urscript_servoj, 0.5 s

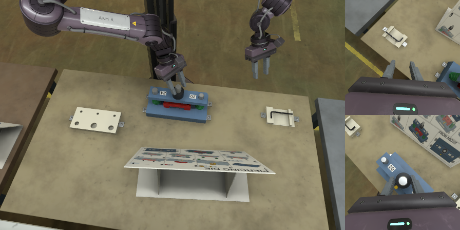R joints 79 38 -114 121 -45 -45 -48, 401 -58 152, 42 20 -88, 43 -90 0, 44. L joints 88 71 -125 124 -35 -44 -47, 434 280 154, 50 8 -86, 15 -99 0, 40. Torso joints 914. Base. Camera 888 -227 902, -45 13 -89, 29 96 -1
servoj([1.3751, 0.6707, -1.9859, 2.1194, -0.7866, -0.7786, -0.8361]) # right
rq_move(153) # right
servoj([1.5307, 1.2317, -2.1835, 2.1560, -0.6071, -0.7646, -0.8123]) # left
rq_move(163) # left
set_torso([0.914])
set_base([0.000, 0.000, 0.0000])

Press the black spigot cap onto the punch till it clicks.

servoj([1.3753, 0.6711, -1.9867, 2.1164, -0.7914, -0.7743, -0.8344]) # right
rq_move(136) # right
servoj([1.5309, 1.2310, -2.1832, 2.1554, -0.6079, -0.7641, -0.8116]) # left
set_base([0.000, 0.000, 0.0002])
